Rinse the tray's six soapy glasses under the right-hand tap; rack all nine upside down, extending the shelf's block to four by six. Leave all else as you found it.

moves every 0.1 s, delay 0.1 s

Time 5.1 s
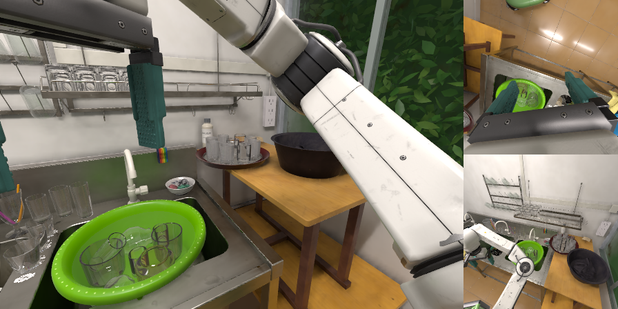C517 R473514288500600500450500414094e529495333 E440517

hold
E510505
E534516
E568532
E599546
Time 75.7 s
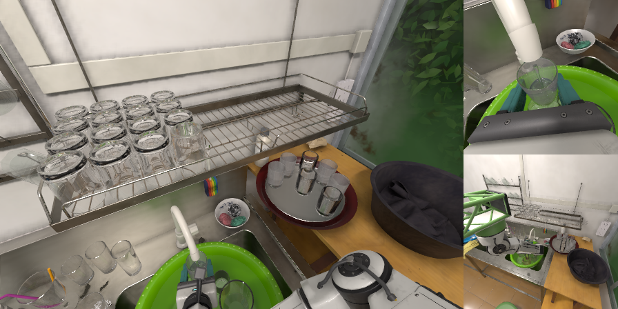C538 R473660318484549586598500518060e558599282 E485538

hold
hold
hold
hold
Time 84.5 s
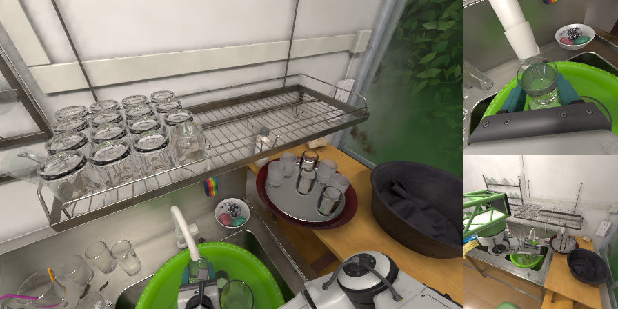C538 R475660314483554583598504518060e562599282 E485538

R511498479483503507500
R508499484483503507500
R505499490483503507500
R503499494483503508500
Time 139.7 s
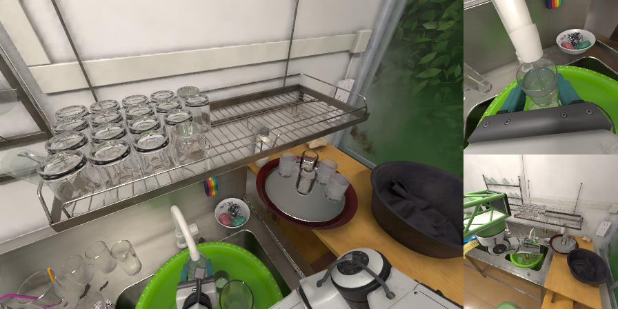C538 R473660318484549586598500519060e558598283 E485538

hold
hold
hold
hold
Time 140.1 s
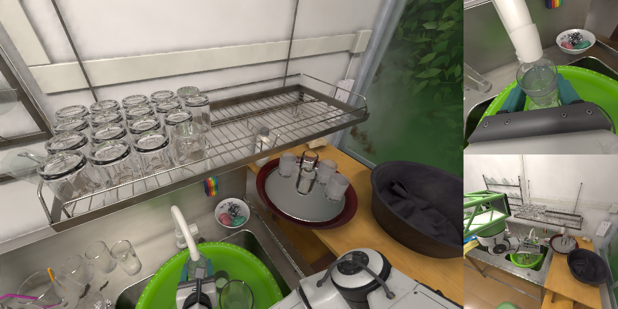C538 R473660318484549586598500519060e558598283 E485538

hold
hold
hold
hold
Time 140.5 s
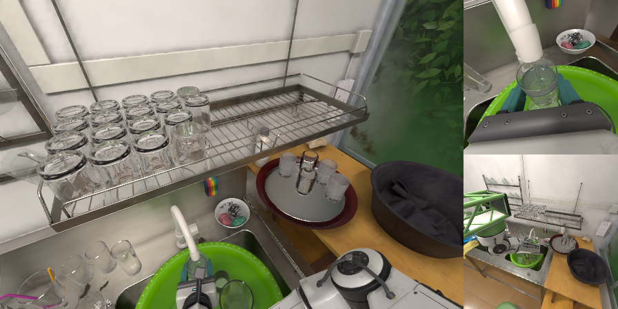C538 R473660318484549586598500519060e558598283 E485538

hold
hold
hold
R505499491496501502500
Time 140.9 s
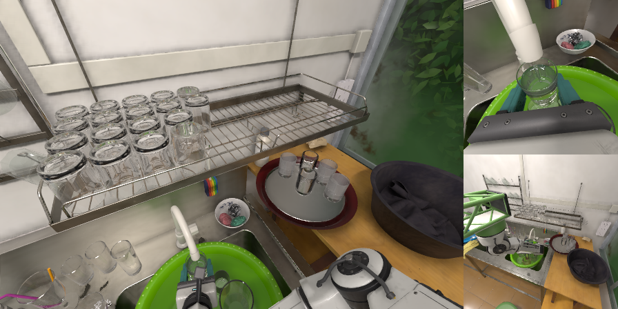C538 R473660318484549586598500519060e558598283 E485538

R509498482491501505500
R512498476487502506500
R513497475484503507500
R511498478483503507500
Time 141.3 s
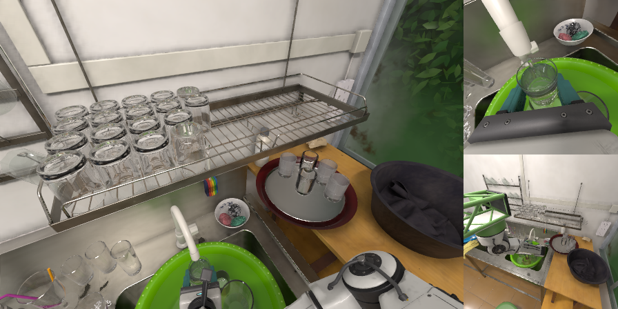C538 R476660312482557580598507517060e564599282 E485538

R508499484483503507500
R505500490483503507500
R503499494483502508500
R502499495484502508500
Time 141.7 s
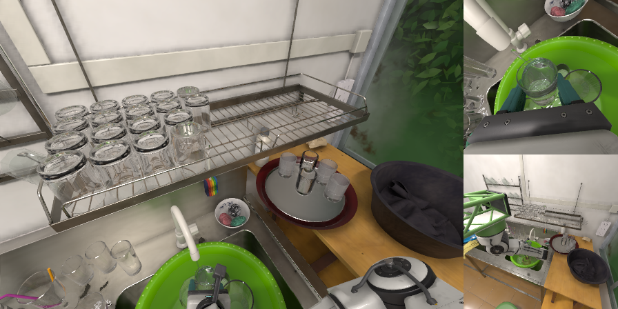C538 R480660305479574564597521509060e574598280 E485538

R502499495484503507500
R502499495483503507500
R502499496483503507500
R502498496483502507500
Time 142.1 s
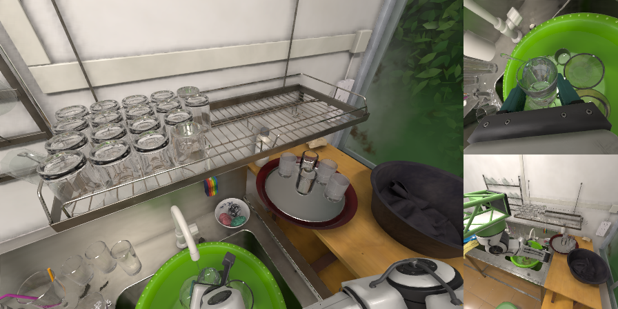C538 R481660303472585545595532498060e581597279 E485538

R502498495483502507500
R502498495483503508500
R501498495483503508500
R502497495483503507500
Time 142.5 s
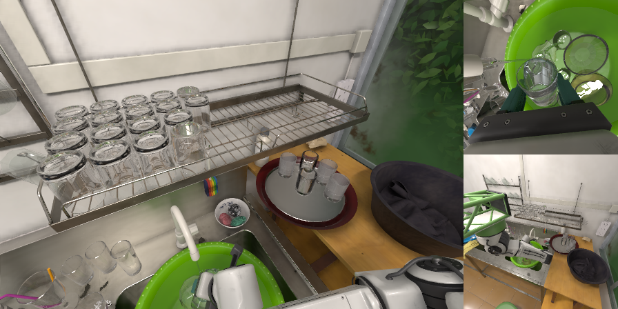C538 R482660301464590524590540486060e587594278 E485538

R502497495484503507500
R502497495484503507500
R502497496483502507500
R502496496483502507500
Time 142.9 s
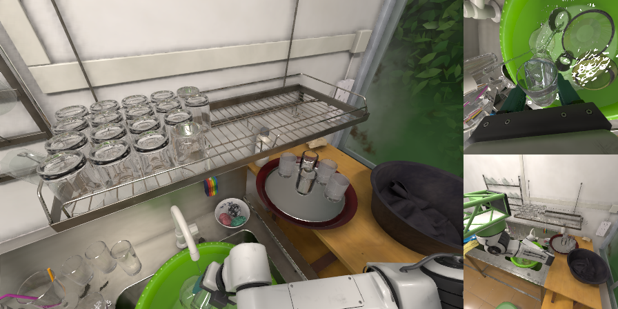C538 R482659299455589504585544471060e591591278 E485538

R502496495483503507500
R502496496483503507500
R501496496483503508500
R502496496483503508500
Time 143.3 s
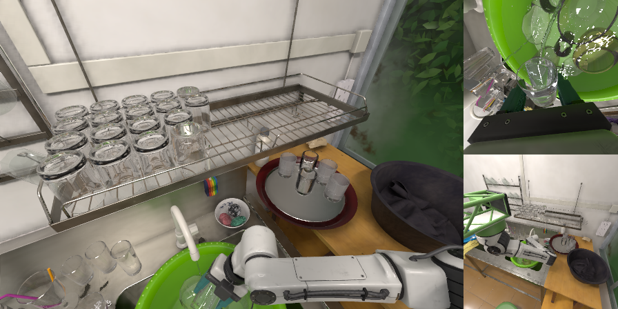C538 R483658297446583484579544457060e594588280 E485538

R502496495483502507500
R502496496483502507500
R501495496483502507500
R501495496483503507500
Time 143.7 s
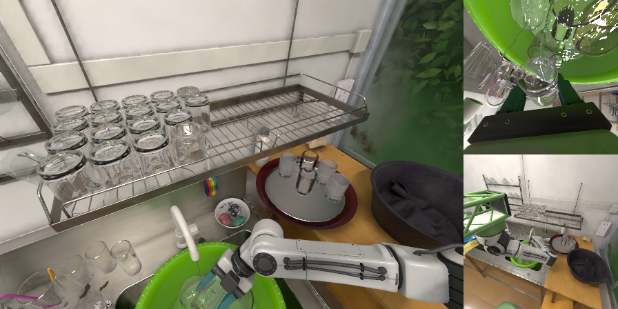C538 R484656295436570468572540444060e595588279 E485538

R502495496483503507500
R502495497485502506500
R501495498489501505500
R500497498494501503500
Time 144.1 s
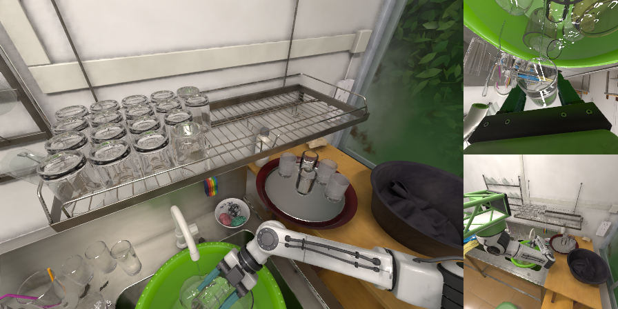C538 R484654294429554456566532432060e594593275 E485538

hold
hold
hold
hold
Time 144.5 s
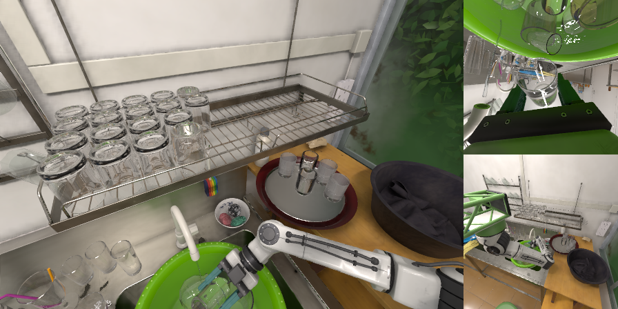C538 R484654294427550454565530430060e593595274 E485538

R509487504501501497500e511487505
R518473507502503494500e523475507
R525462510503504492500e531466507
R528457511503505491500e532462505
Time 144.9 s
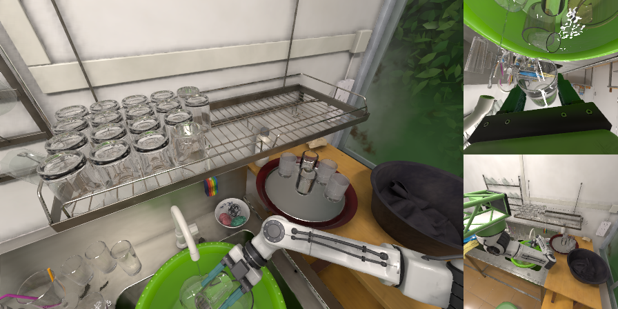C538 R488649295428554456565529429060e598590275 E485538

R530454512503505491500e531459504
R530454512503505491500e529458503
R529454512503505491500e526458501
R529453512502505492500e523459499
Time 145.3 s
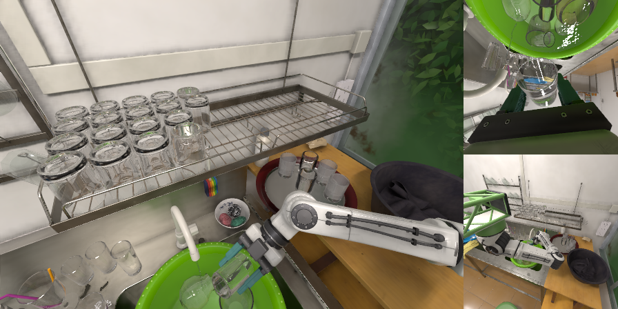C538 R500630300433565464563524426060e611573277 E485538

R529452513502505492500e522458497
R529453513502505493500e519459496
R528452513502505493500e516460495
R527452513502505494500e516461492
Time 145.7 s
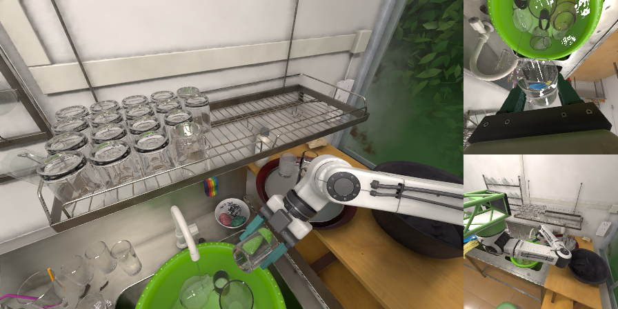C538 R512610306439574472559519422060e620555276 E485538

R526452513502504494500e512462493
R526452513502504495500e511463491
R526452514501504496500e509465491
R526451514501504496500e506467492
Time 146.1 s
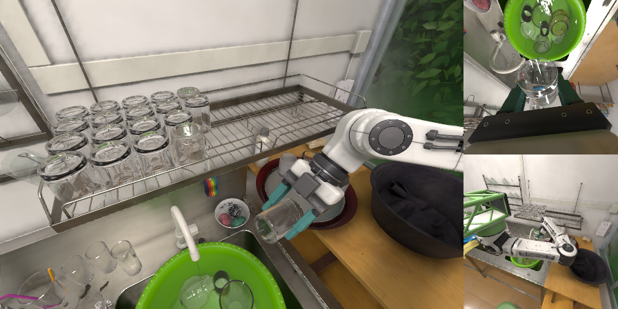C538 R524591311444580479555517418060e626539273 E485538

R525451514501504496500e505469491
R524450514501504497500e503470492
R524451516501504497500e501471493
R524453519501504497500e499474495
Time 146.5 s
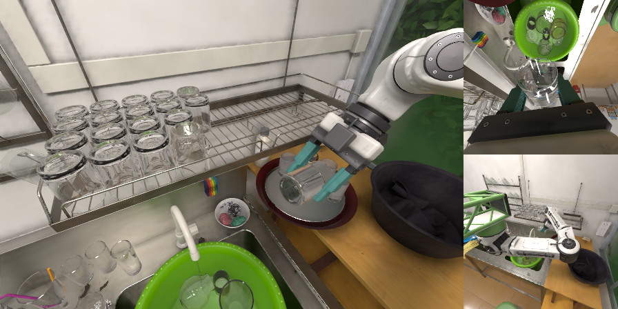C538 R534569317448584483551515415060e628525269 E485538

R521456526501504498500e494476501
R517461535502504498500e488479509
R511471545502504498500e482486518
R506481551502504499500e477491524
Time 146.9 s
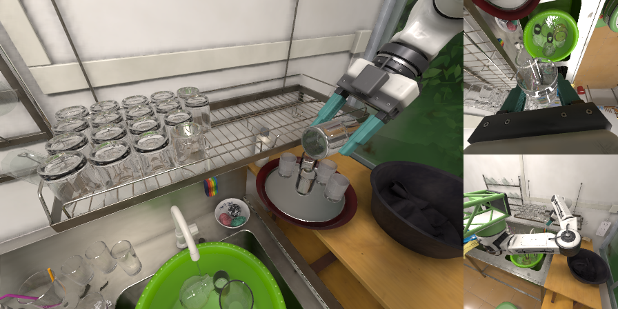C538 R544551328450586488546515413060e626514269 E485538

R501491556502504500500e472498530
R497499557503504501500e470504531
R495505558503504501500e466506533
R495510556e462508532
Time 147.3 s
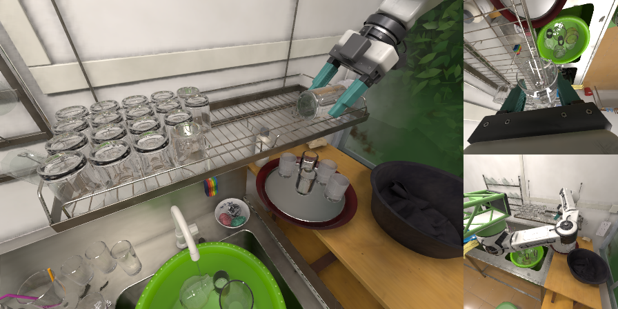C538 R545546351449586493542517411060e615513281 E485538

R495522548500503500500e463513531
R496533537498502499500e467517525
R498534523497501498500e476516516
R499529511498501498500
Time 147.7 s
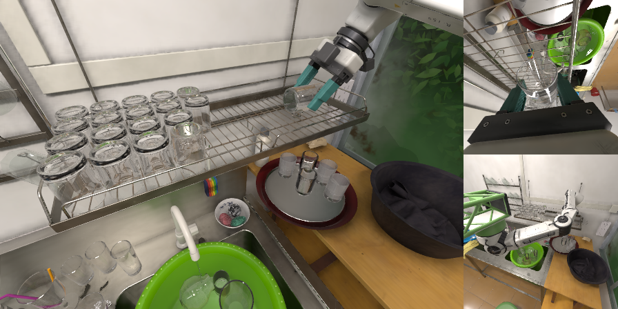C538 R543554371449586494539517409060e599518294 E485538

R500523503
R500516501500500499510
R500509500
hold
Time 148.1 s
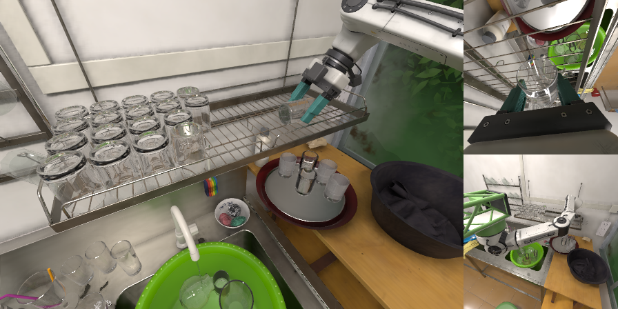C538 R543564374451587493538514409060e596523296 E485538

hold
hold
hold
hold
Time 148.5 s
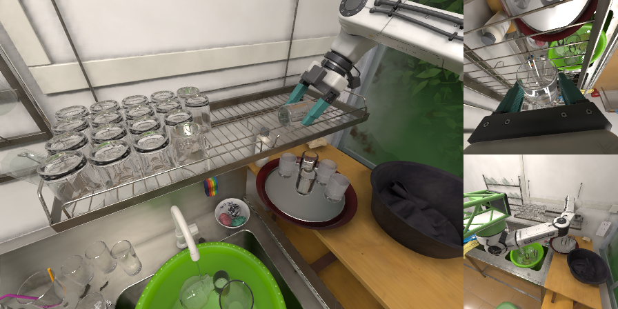C538 R543565374451587493538514409070e596523296 E485538

hold
hold
R500500500501501495500
R500500500502501489500
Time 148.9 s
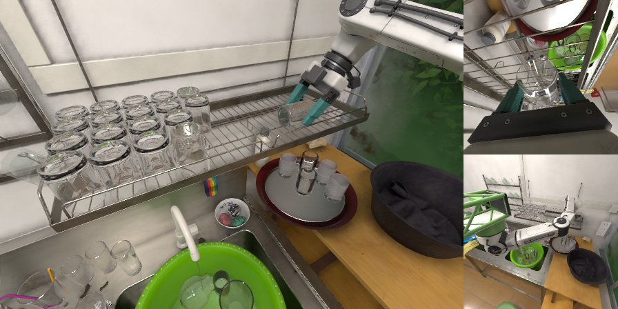C538 R543565374451587493538514409070e596523296 E485538

R499500499503501484500e493482500
R500501499504502482500
R500500499505502481500
R500500499505502481500
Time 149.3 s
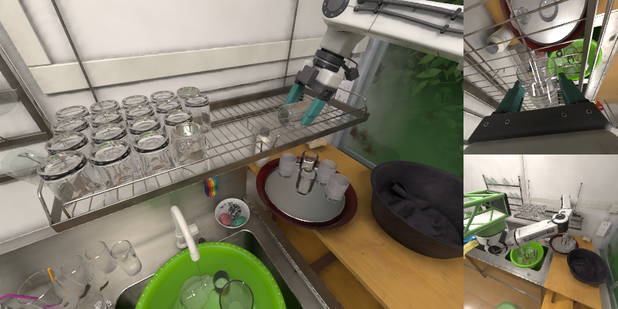C538 R543565374469595497539510408070e594517296 E485538

R500500499505502481500
R500500500505501481500e484482502
R500499500505501480500
R500498499505501480500
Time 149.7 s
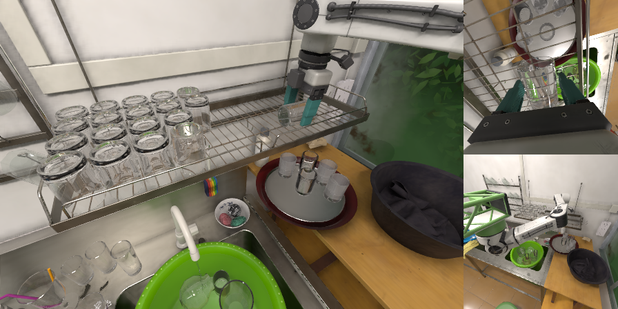C538 R543565374497600505539506408070e589511297 E485538

R500499499506501481500
R500499500506500481500
R500498500506500481500
R499498500506501481500e480492502
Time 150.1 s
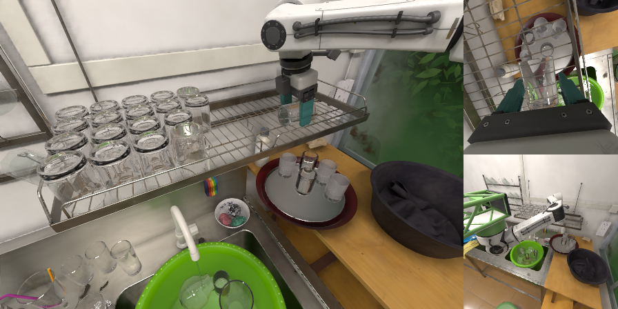C538 R543565373525596513539502408070e581506298 E485538

R500498499507501482500
R499497499507500482500
R499498499507500481500
R499498499507500482500e478498504
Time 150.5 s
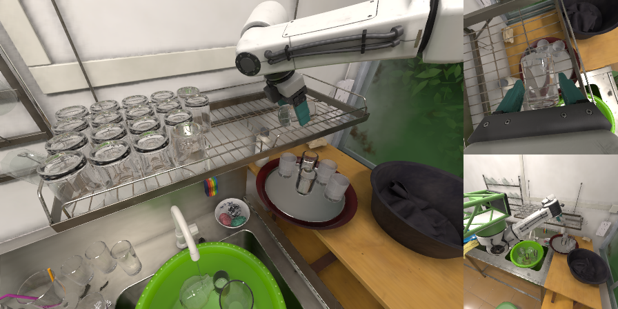C538 R542564373549584522539501408070e573503300 E485538

R499498499506500485500
R500497499505500488500
R500498500502500493500
hold
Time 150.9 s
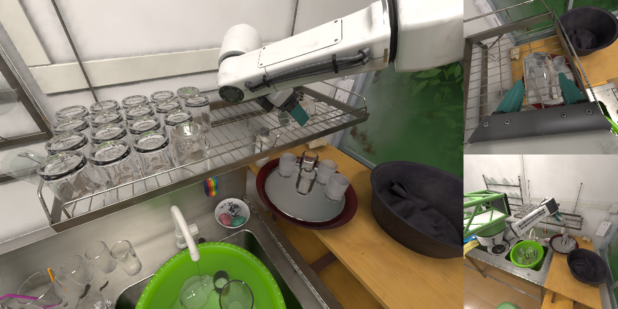C538 R542563373567569528539501408070e566503301 E485538

hold
R500500499500500500460
R500500500500500500460
R500500500500500500460
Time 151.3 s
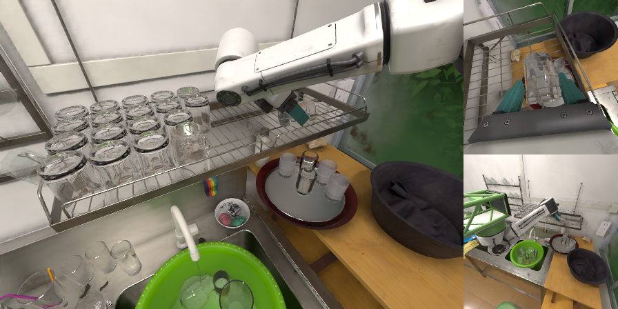C538 R542563373568567529539500408070e565503301 E485538

hold
hold
R500499500500500500460
R500499500500500500490
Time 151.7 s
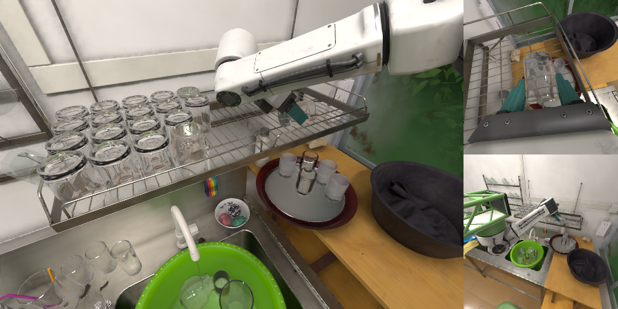C538 R542563373569567529539500408059e565503301 E485538

R500499499500500500490
R500499499500500500490
hold
hold
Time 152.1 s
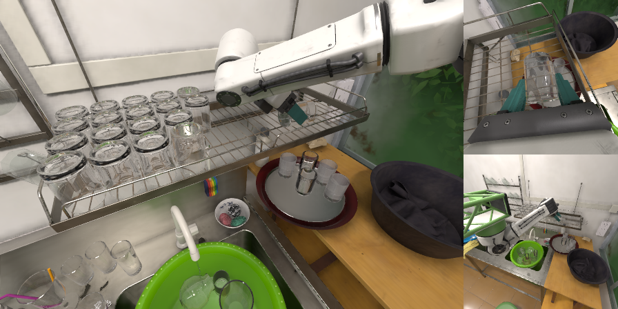C538 R542563373568567529539500408058e565503301 E485538

hold
hold
hold
hold
